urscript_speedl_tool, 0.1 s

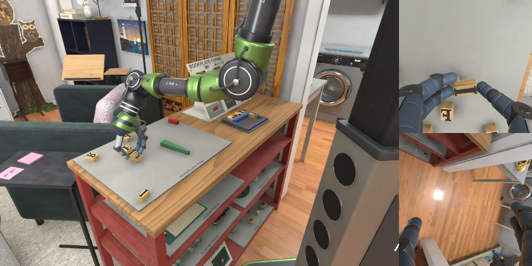R 686 305 930, 15 78 60, 18 -62 76, 126, tips 0 -75 146, 12 74 147, -12 74 147. L -233 456 695, 1 100 3, -66 3 -75, 30, tips 0 25 145, 12 -21 146, -12 -24 146. Base. Camera 527, 0 48 88, 100 0 0

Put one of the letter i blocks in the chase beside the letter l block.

speedl(in_tool([0.000, 0.000, 0.000, 0.00, 0.00, 0.00]), a=5) # right
rq_move(0) # right
set_thumb([0.000, 0.000, 0.000]) # right
set_index([0.000, 0.000, 0.000]) # right
set_middle([0.000, 0.000, 0.000]) # right
speedl(in_tool([0.019, -0.278, 0.006, -0.01, 0.02, 0.80]), a=5) # left
rq_move(197) # left
set_thumb([0.000, -0.009, 0.006]) # left
set_index([0.000, 0.000, 0.000]) # left
set_middle([0.000, 0.013, -0.002]) # left
set_base([0.000, 0.000, 0.00])
